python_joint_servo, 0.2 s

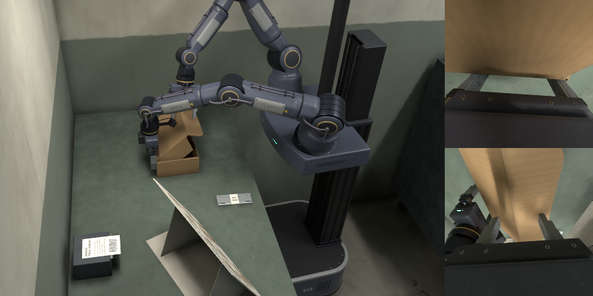R joints -8 35 -2 101 0 36 -83, 499 -98 186, 14 34 -93, -99 5 -13, 72. L joints -25 89 -17 30 -2 69 22, 637 -47 49, 0 1 -100, 4 100 1, 110. Torso joints 578. Base. Camera 841 1441 1307, -24 -74 -63, -96 28 4
right.servo_j([-0.145, 0.607, -0.032, 1.771, -0.002, 0.623, -1.449])
right.gripper.move(0.072)
left.servo_j([-0.434, 1.551, -0.295, 0.524, -0.037, 1.207, 0.379])
left.gripper.move(0.110)
torso.move(0.578)
base.move(0.000, 0.000, 0.000)

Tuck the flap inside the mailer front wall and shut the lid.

right.servo_j([-0.125, 0.651, -0.028, 1.759, -0.003, 0.582, -1.464])
left.servo_j([-0.437, 1.545, -0.295, 0.544, -0.038, 1.194, 0.379])
